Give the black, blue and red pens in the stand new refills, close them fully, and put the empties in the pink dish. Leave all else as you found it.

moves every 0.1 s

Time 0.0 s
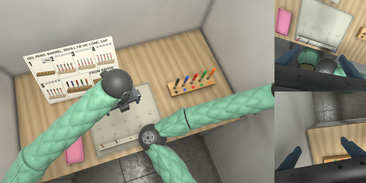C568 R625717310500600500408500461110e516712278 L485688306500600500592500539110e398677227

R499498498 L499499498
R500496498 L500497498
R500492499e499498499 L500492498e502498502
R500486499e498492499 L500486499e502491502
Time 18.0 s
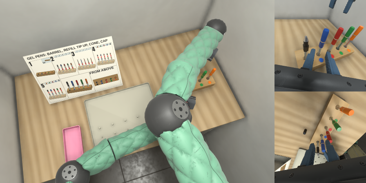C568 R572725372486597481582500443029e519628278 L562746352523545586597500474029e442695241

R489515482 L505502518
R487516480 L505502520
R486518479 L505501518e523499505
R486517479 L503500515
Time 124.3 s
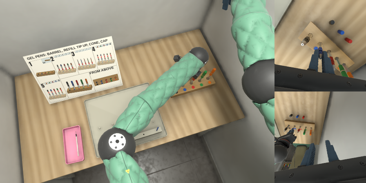C568 R597668411519595476579500562029e581613295 L564742360500600500562500579011e484662263

L499498499501445500500e507505503
L499498499500448500500
L500499499500467500500
L500498499500488500500
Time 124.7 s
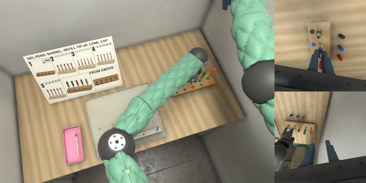C568 R597668411519595476579500562029e582613295 L564742360500600500498500600011e484662263

hold
L499498498501500500500
hold
hold
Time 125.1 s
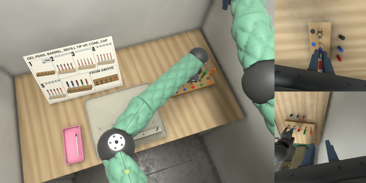C568 R597668411519595476579500562029e581613295 L564742360500600500496500600011e484662263

L500498499500500500515
L500498499500500500511
hold
hold
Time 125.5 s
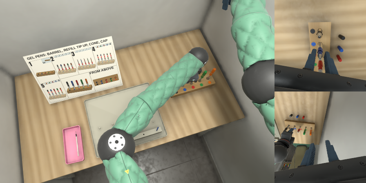C568 R597668411519595476579500562029e581613295 L564742360500600500496500600022e484662263

L500498498500504500500
L500498498500523500500e508503503
L500498499500544500500
L499498499500554500500e508506502
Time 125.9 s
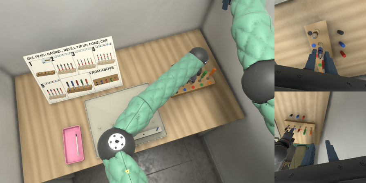C568 R597668411519595476579500562029e581613295 L564741360500600500529500596022e484661263

L499499498500556500500
L499498499501555500500e507504503
L500499498500557500500
L500497499500556500500e508505503
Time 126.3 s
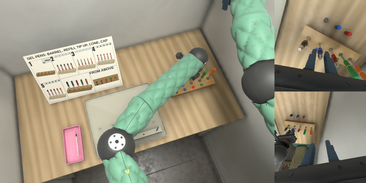C568 R597669411519595476579500562029e581613295 L564742360500600500590500543022e484661263

L500498499500556500500
L499498498500555500500e508507503
L499499498500556500500
L499498499500556500500e508505503
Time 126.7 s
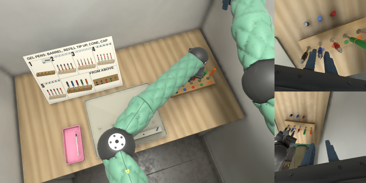C568 R597668411519595476579500562029e581612295 L564741360500600500593500462022e484661263

L500499498500556500500
L500497499500555500500e508505503
L500498499500556500500
L500498499500557500500e509505503
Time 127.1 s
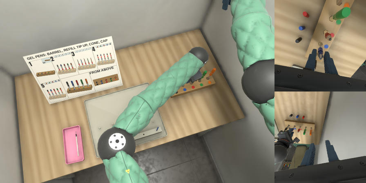C568 R597668411519595476579500562029e581613295 L564741360500600500534500406022e484661264

L499499498500556500500
L499498498501556500500e506506502
L499499498501557500500
L500497499500557500500e508505503
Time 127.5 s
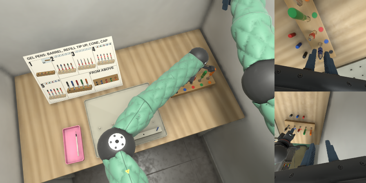C568 R597669411519595476579500562029e581613295 L564742360500600500453500412022e484661263

L500498499500556500500
L500498499500557500500e508505503
L499499498500556500500
L500498498500555500500e507506502
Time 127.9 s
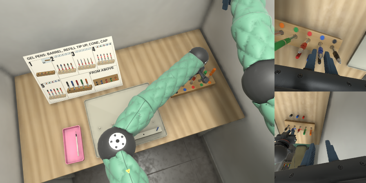C568 R597668411519595476579500562029e581613295 L564742360500600500403500475022e484660264

L500499498500552500478
L500498499500533500500
hold
hold
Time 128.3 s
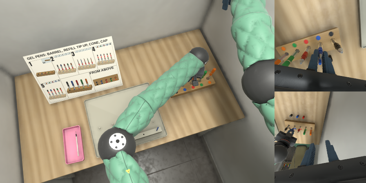C568 R597668411519595476579500562029e581613295 L564742360500600500403500525011e484661264

hold
hold
L499498498501497500500
L499498499501477500500e506505502
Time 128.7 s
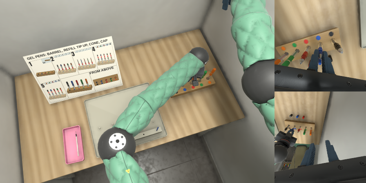C568 R597668411519595476579500562029e581613295 L564742360500600500403500523011e484661264

L499498499500456500500
L500498499500445500500e509506503
L500498499500445500500
L500498498500444500500e508505503
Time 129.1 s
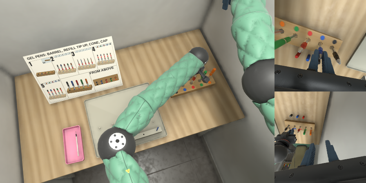C568 R597668411519595476579500562029e581612295 L564742360500600500412500453011e484661264

L500498498501444500500
L500497499501445500500
L500498499500444500500e509508503
L500498498500443500500
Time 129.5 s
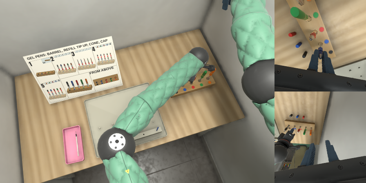C568 R597668411519595476579500562029e581613295 L564742360500600500476500403011e484661264

L500498498500444500500e508506503
L499498498500444499500
L499498499500444499500e507506503
L499498499500444500500
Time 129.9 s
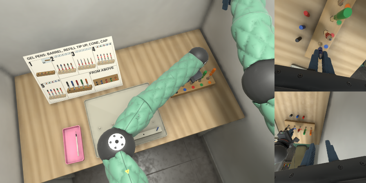C568 R597668411519595476579500562029e581613295 L564742360500600500556500417011e484661263

L500497499500444500500
L500498499500444500500e508507503
L500498498500444500500
L500498498501445500500e507507503
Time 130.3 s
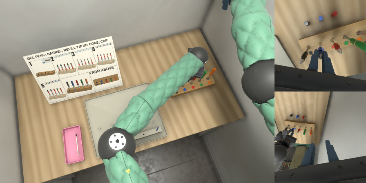C568 R597668411519595476579500562029e581613295 L564741360500600499599500486011e484661264

L499498499501445500500
L500498499500444500500e508507502
L500498499500444500500
L500498499501444500500e506506502
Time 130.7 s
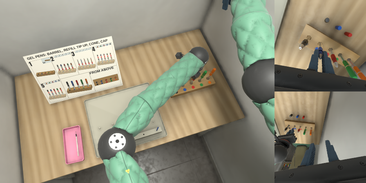C568 R597668411519595476579500562029e581612295 L564741360500600499577501564011e484661264

L499498498501444500500
L499497499500445500500e506507501
L500498499500448499500
L500498498501467500500
